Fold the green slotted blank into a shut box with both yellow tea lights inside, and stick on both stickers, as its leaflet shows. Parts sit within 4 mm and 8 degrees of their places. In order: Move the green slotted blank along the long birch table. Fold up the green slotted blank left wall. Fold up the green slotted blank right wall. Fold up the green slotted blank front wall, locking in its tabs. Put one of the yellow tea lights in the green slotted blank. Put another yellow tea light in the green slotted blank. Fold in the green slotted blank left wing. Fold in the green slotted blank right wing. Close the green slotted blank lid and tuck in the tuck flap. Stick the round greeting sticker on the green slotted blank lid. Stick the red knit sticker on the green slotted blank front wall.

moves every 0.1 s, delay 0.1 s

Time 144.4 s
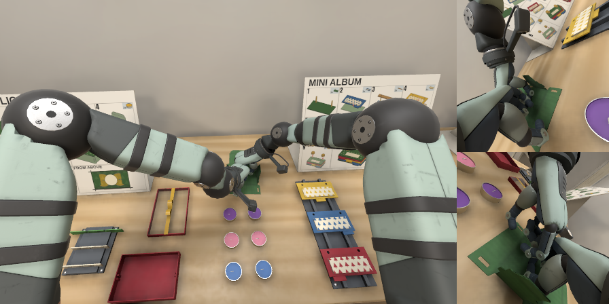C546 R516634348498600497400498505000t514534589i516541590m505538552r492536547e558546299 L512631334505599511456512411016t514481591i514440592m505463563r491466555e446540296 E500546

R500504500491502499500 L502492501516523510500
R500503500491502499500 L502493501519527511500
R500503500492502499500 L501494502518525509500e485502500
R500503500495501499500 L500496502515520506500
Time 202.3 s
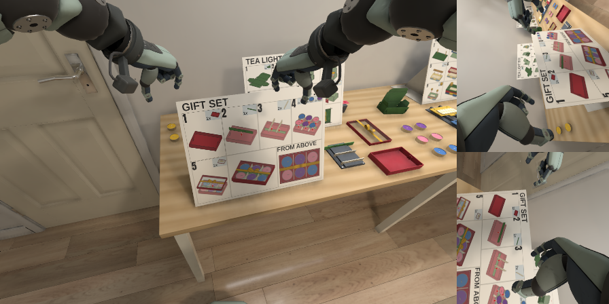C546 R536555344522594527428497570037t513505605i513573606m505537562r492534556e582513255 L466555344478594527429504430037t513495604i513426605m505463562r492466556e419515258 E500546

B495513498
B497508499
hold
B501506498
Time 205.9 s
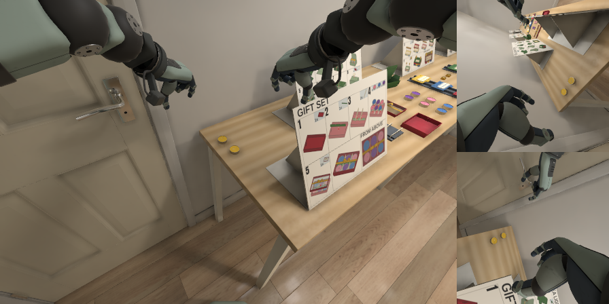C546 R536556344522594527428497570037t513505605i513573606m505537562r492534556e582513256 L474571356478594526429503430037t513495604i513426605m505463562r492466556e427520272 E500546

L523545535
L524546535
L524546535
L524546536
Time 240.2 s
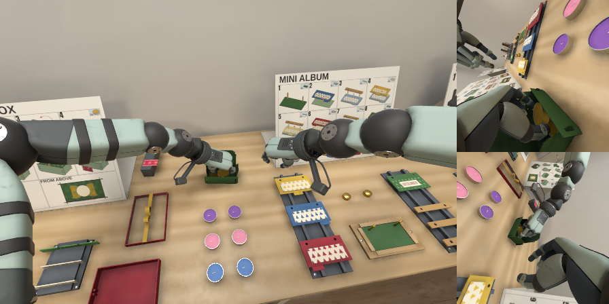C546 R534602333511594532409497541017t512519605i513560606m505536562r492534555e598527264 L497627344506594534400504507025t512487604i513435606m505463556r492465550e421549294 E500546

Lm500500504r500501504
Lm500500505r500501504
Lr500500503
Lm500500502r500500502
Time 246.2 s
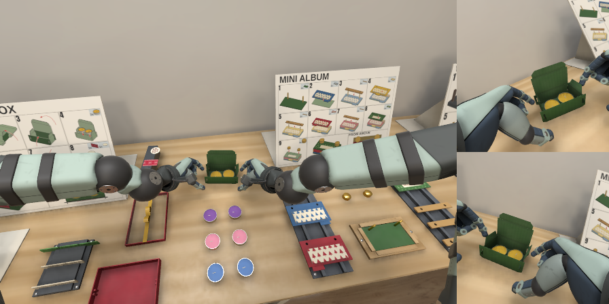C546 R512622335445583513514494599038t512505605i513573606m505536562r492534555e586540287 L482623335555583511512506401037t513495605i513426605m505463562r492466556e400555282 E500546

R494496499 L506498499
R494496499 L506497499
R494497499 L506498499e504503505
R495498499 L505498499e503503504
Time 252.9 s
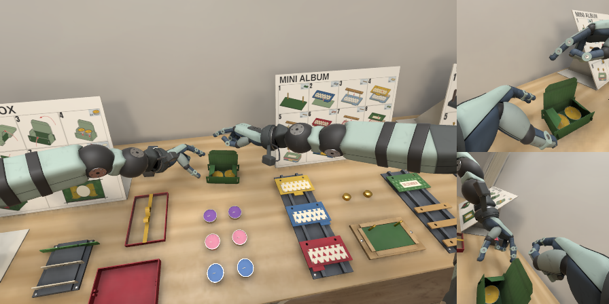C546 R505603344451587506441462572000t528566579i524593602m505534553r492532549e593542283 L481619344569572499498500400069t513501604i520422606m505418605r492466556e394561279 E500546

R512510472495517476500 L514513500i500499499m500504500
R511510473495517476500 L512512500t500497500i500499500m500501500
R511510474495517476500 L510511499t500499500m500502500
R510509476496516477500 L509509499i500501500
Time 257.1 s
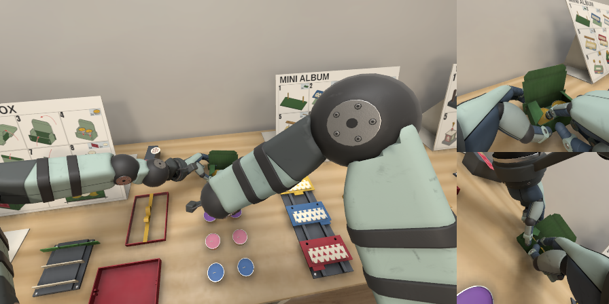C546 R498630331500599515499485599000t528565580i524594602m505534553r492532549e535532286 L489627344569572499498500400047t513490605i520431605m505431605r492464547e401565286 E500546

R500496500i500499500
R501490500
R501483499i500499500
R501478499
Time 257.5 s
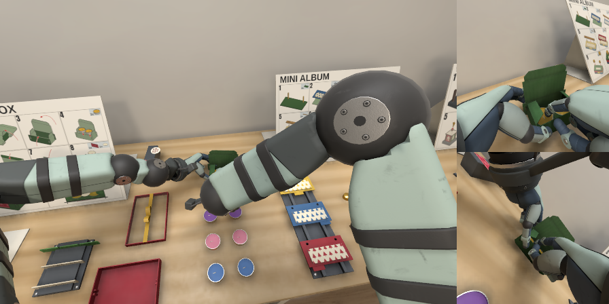C546 R498626331500599514499486599000t528565580i524592602m505534553r492532549e537529284 L490627344569572498498500400047t513490605i520431605m505431605r492464547e401564285 E500546

R501477499
R510484499500501500500
R524498499
R528512499
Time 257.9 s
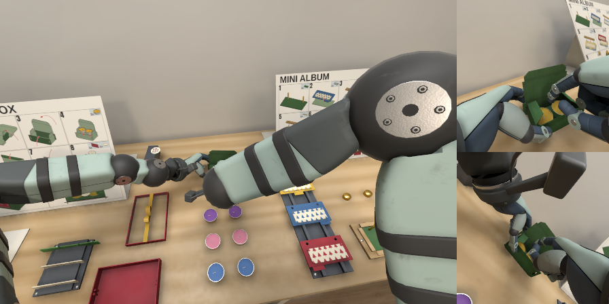C546 R503621331500599514500486599000t528565580i524592602m505534553r492532549e542525282 L490627344569572499498500400047t513490605i520431605m505431605r492464547e401565286 E500546

R516522500
R504523499
R500514499
R500507499
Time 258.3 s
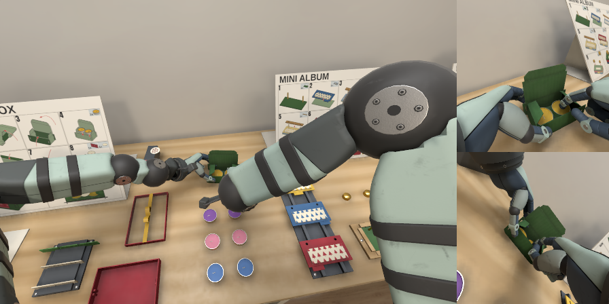C546 R506629331500599514500486599000t528565580i524592602m505534553r492532549e542529285 L489627344569572499498500400047t513490605i520431605m505431605r492464547e401564285 E500546

R501505499
R501504498
R500502498
R499501497
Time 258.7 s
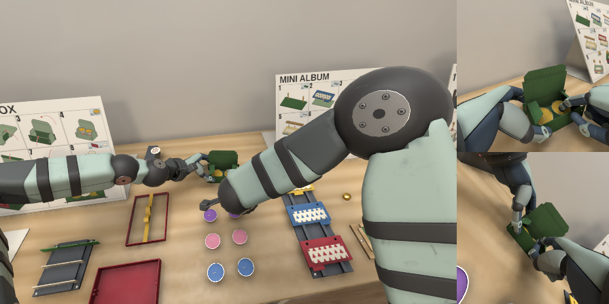C546 R506630331500599515500485599000t528565580i524593601m505534553r492532549e541530286 L489627344569572499498500400047t513490605i520431605m505431605r492464547e401565286 E500546

R499500497
R499499497
R500495498i501498501
R501489498
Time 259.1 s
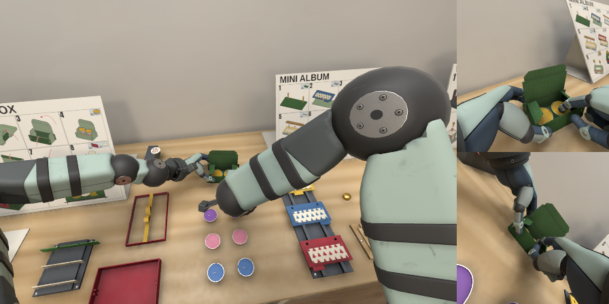C546 R506629330500599514500486599000t528565580i524593602m505534553r492532549e540530286 L489627344569572499498500400047t513490605i520431605m505431605r492464547e401564286 E500546

R501483499
R501479499
R500477499
R504477500499494500500i500501500
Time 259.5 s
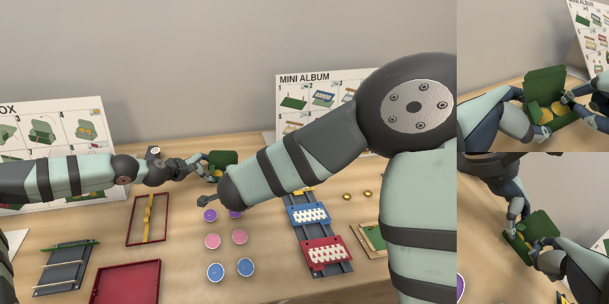C546 R506622330500599514500486599000t528565580i525592602m505534553r492532549e544525282 L489627344569572499498500400047t513490605i520431605m505431605r492464547e401564286 E500546

R510477500496483499500e549491496
R514478501495477499500 Lt500483497
R514479501495476499500
R511484501496480499500
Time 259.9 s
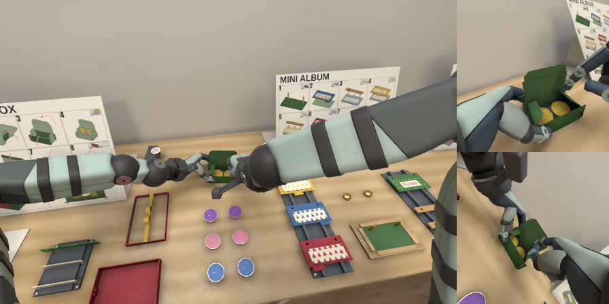C546 R510613330498600507472492596000t528565580i525593602m505534553r492532549e565522279 L489627344569572499498500400047t512490604i520431605m505431605r492464547e400565286 E500546

R506489500498487499500
R502494500499494500500
hold
R501500499
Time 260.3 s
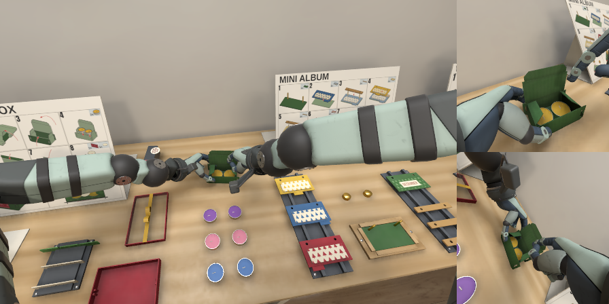C546 R511610331497600505460494592000t528565580i525593602m505534553r492532549e572522278 L489627344569572499498500400047t512490604i520431605m505431605r492464547e400565286 E500546

hold
hold
hold
R498487505502495506500
R496475512503490512500
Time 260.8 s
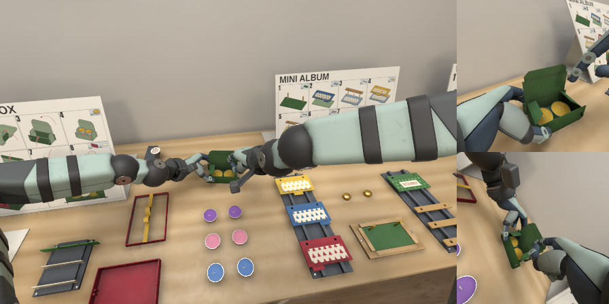C546 R511610331497600505460494591000t528565580i525593602m505534553r492532549e575523277 L489627344569572499498500400047t512490604i520431605m505431605r492464547e400565286 E500546

R494475519505486519500
R493483523506483524500
R492487527506481526500
R492487528506481526500
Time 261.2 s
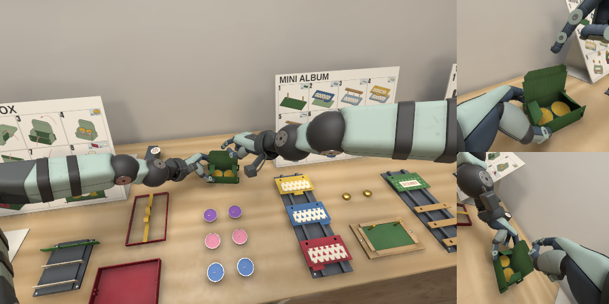C546 R507601340467594508446474580000t528565580i525593602m505534553r492532549e592536280 L489627344569572499498500400047t512490604i520431605m505431605r492464547e400565286 E500546

R491488525506482525500
R492490521506485522500
R495493514505490516500
R497495508503494509500
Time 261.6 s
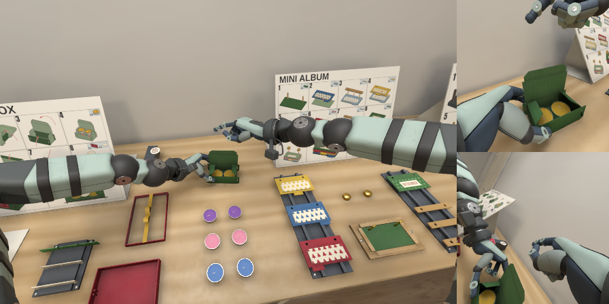C546 R503596350437578504441449563000t528565580i525593602m505534553r492532549e596551286 L489627344569572499498500400047t512490604i520431605m505431605r492464547e400564285 E500546

R498497502501497504500
hold
Lt502483498
hold
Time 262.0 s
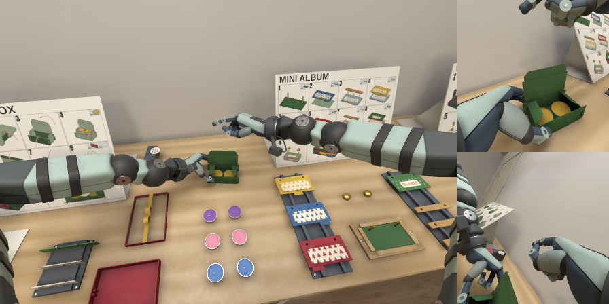C546 R503595351433574503442445560000t528565580i525593602m505534553r492532549e596553287 L489627344569572499498500400047t512490604i520431605m505431605r492464547e400564285 E500546

hold
hold
Rt500499502i499499500
Rt499487513i496499501m500500502 L500499499
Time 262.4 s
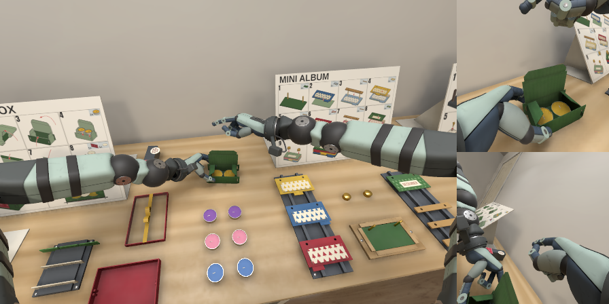C546 R502595351433574503442445560000t528565580i524592602m505534553r492532549e596553287 L489627344569572499498500400047t513490604i520431605m505431605r492464547e400565285 E500546

Rt494461526i492498501m500501504r500501502
Rt490437524i491497502m501501506r500501504
Rt488438513i493497501m501501505r500502505
Rt489456500i495498500m500502506r500502505
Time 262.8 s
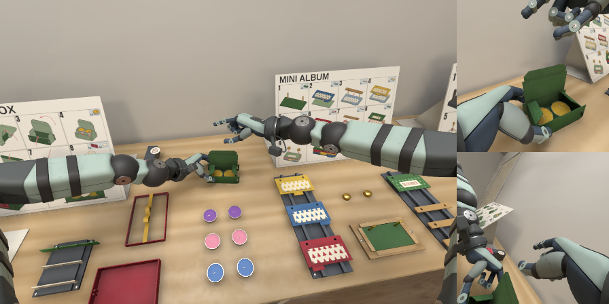C546 R502595351433574503442445560037t520512608i515590604m505535559r492533553e596553287 L489627344569572499498500400047t513490604i520431605m505431605r492464547e400564285 E500546

Rt493477496i497499500
hold
hold
hold
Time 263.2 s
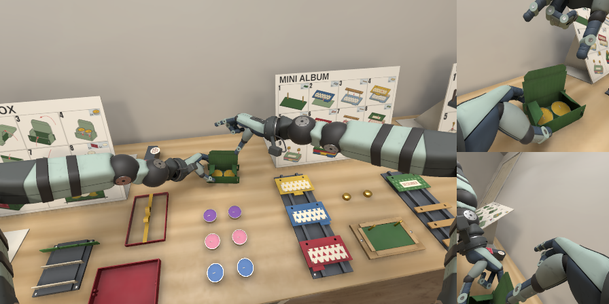C546 R502595351433574503442445560060t513490603i512589604m505537563r492534556e596553287 L489627344569572499498500400047t513490604i520431605m505431605r492464547e400564285 E500546

hold
R500504499t500503501i500491502
R500508499t500506501i500488502
R500511499t500510501i500486501
R500511499t500511500i500488500
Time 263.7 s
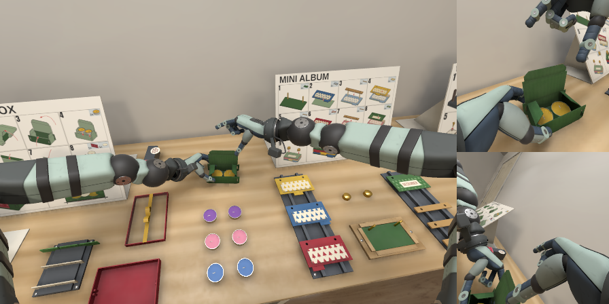C546 R502597351433574503442445560052t513494604i512580605m505537563r492534556e596554288 L489627344569572499498500400047t513490604i520431605m505431605r492464547e400565285 E500546

R500510499t500511500i500489500
R501509499t500511500i500489500
R501506499t500511500i500489500
R500502499t500512500i500493500
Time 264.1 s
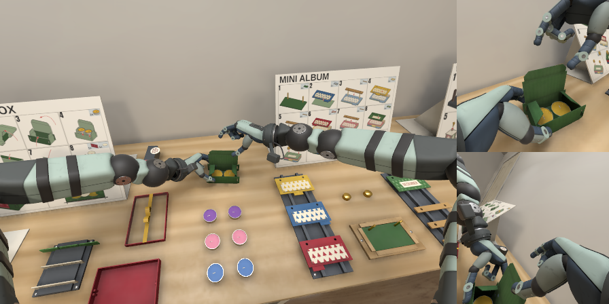C546 R503602351433574503442445560032t513507605i513566605m505537563r492534556e596556289 L489627344569572499498500400047t513490604i520431605m505431605r492464547e400564285 E500546

Rt500510500i500495500
Rt500502500i500499500
Rt500505499i501490498m500500499r500500499
Rt500499500i500498500m501500500r500499500
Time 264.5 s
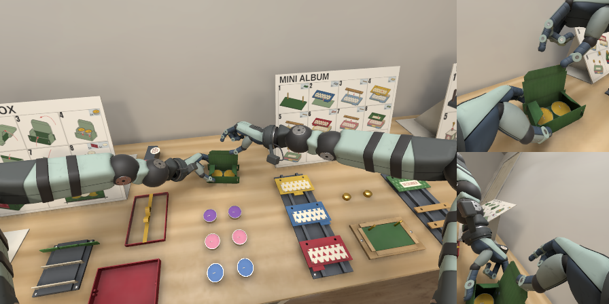C546 R502602351433574503442445560020t513516605i513561605m505536563r492534556e596556289 L489627344569572499498500400047t513490604i520431605m505431605r492464547e400564285 E500546

Rt500503500i500498500
Rt500506499i500497499
Rt501517496i502484495m500500498r500500498
Rt500501500i500501500m499500500r500501500
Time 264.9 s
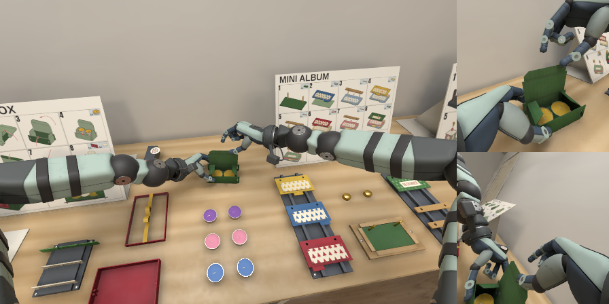C546 R502602351433574503442445560013t513520604i513555604m506536562r492533556e596556289 L489627344569572499498500400047t513490604i520431605m505431605r492464547e400564285 E500546

Rt500503500i500499500m499500500r500501500
Rt499493502i498510503r500500501
hold
Ri499505501
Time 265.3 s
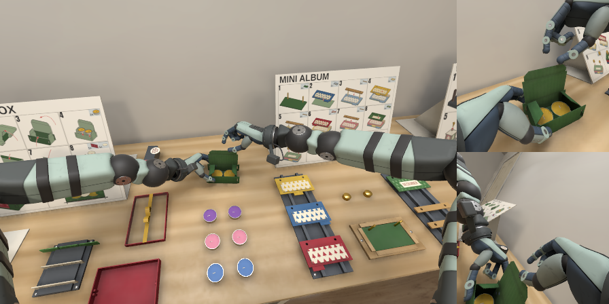C546 R502602351433574503442445560010t513523604i513555605m505536562r492534555e596556289 L489627344569572499498500400047t513490604i520431605m505431605r492464547e400564285 E500546

hold
hold
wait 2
R500507499
R501515499500499500500
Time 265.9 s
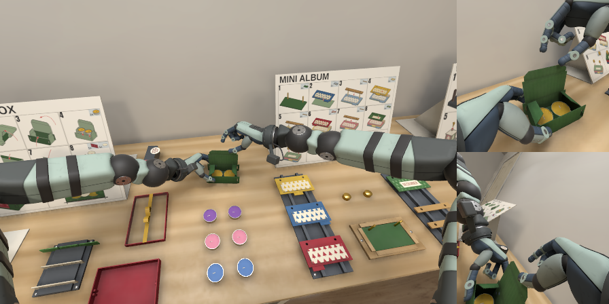C546 R502603351433574503442445560014t512521604i513558605m505536562r492534556e596557289 L489627344569572499498500400047t513490604i520431605m505431605r492464547e400564285 E500546

R501520500500498500500
R501519500502497501500
R500512499509494502500
R500505499517489503500
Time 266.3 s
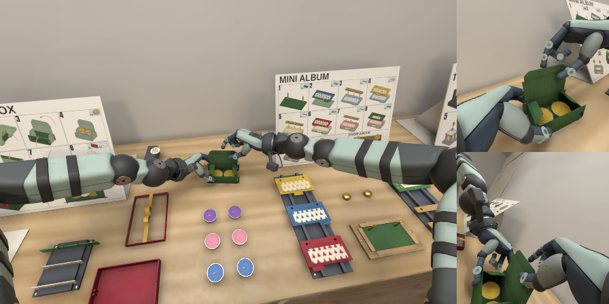C546 R503611351432573503439441554014t512521604i513558605m505536562r492534556e595562292 L489627344569572499498500400047t513490604i520431605m505431605r492464547e400564285 E500546

R500501499521486504500e497520505
R500502499521486504500
R501501499518488502500
R500499499515490501500
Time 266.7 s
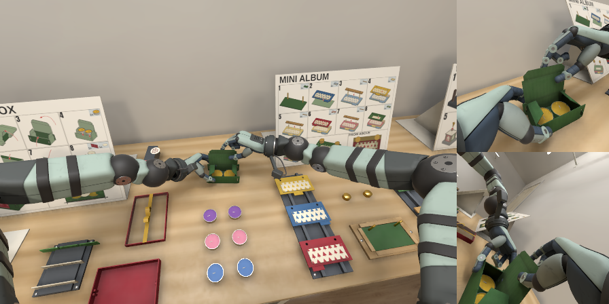C546 R503611351428568510435428522014t514521604i512559605m505536562r492534556e593569294 L489627344569572499498500400047t514490604i520431605m505431605r492464547e400565285 E500546

R500500500513492501500 Lt499483498i499509500m501508498
R500501501512492500500
R500502501511493499500t497500500
R500503500510493499500t495500500i501498500
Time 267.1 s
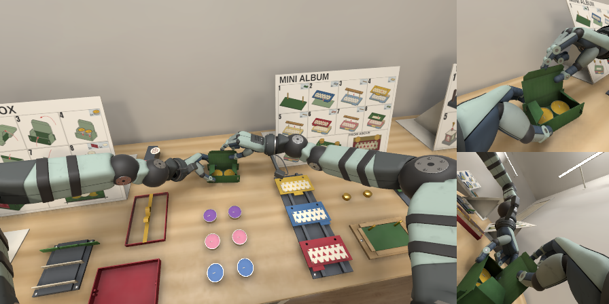C546 R503612352426566514433426501014t517521604i512559605m505536562r492534556e590572296 L489627344569572499499500400047t514490604i519430606m506431605r492464547e400565285 E500546

R500505499508495500500t494499500
R499506498506496500500t493498500
R500507498504497499500t493497500 Lt497484498
R500507498t493496501i501497500
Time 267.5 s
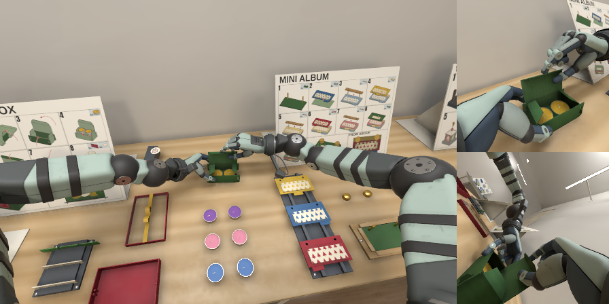C546 R503613351426565515433426490011t515524604i513559606m505536562r492534556e588573297 L489627344569572499499500400047t514490605i519430606m506431605r492464547e400565286 E500546

R500507498499501500500t493495501
R500507498t493494501i500497499
Rt494493500
hold
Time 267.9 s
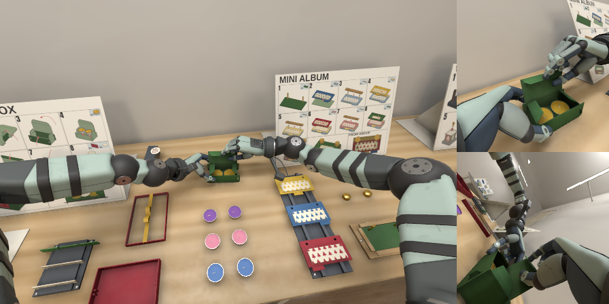C546 R502615351426565515433426490011t512524604i513558605m505536562r492534556e589574297 L489627344569572499499500400047t514490605i519430606m506431605r492464547e400565286 E500546

R500498499501500499500t495492501 Lt496484497i500510499
R500493497502499499500t495491501
R501490492502498499500
R502489486501499498500t496494500i500499500
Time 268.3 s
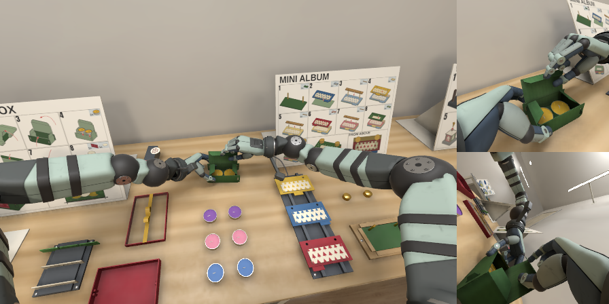C546 R502613349426565515433427487016t511518605i513557605m505536562r492534556e589572296 L489627344569572499499500400047t513490604i520431606m506431605r492464547e400564285 E500546

R499485485496501491500
R496482488490502483500t499500500i500501500
R493482495487503477500t504504500
R492485503487504473500t504506500 Lt501483498i499508499
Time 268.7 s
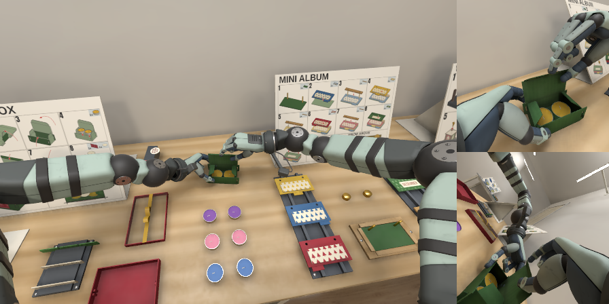C546 R501607345441581509419441497019t509515605i513557605m505536562r492534556e588556294 L489627344569572499498500400047t510490604i520432605m506431605r492464547e400564285 E500546

R493490512490503471500t504505500
R495496519494502471500
R496500522497501472500
R496501521499500475500 Lt502483498
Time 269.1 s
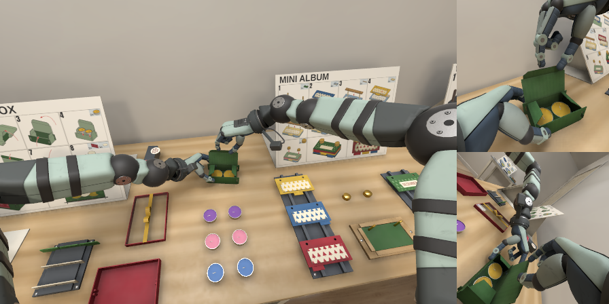C546 R501606352479598500402479505014t513520605i513558605m505536562r492534556e571543295 L489627344569572498498500400047t511491604i520432605m506431605r492464547e400565285 E500546

R497500514500500483500
R499500508500500490500t499500499
hold
Rt499500499
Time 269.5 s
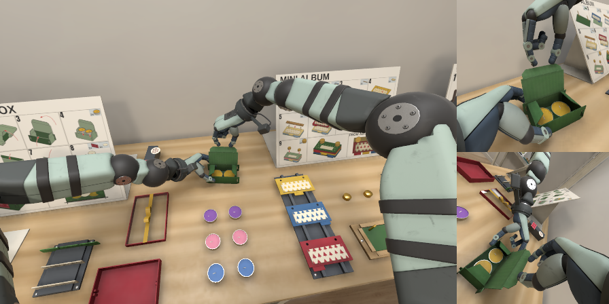C546 R500606357497600500400497505014t513521604i513558605m505536562r492534556e560542296 L489627344569572498498500400047t512491604i520431605m506431605r492464547e401565285 E500546

Rt499500500
Rt499500500
R501499499
R501496499t499500500
